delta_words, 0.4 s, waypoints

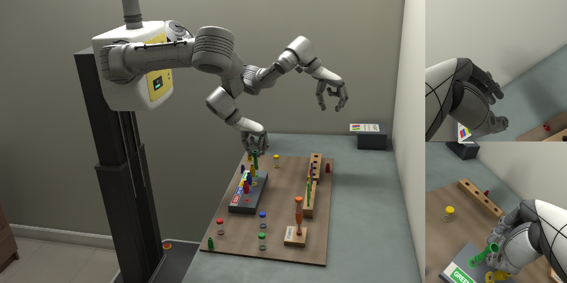R 88 655 1297, 0 100 1, 99 0 -11, 12, tips 16 36 134, 26 64 136, 7 63 136, -11 46 60. L 370 536 1367, 0 100 0, -96 0 28, 30, tips 15 -28 134, 26 -73 135, 7 -74 135, -11 -44 71. Camera 793, -4 42 91, 100 10 0

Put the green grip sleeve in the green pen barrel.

R left 1 down 11 close 12t501510497i499494498m500495498r500499500 L right 0 tipaway 0 close 1t500499500i500501500m500501500r500500499
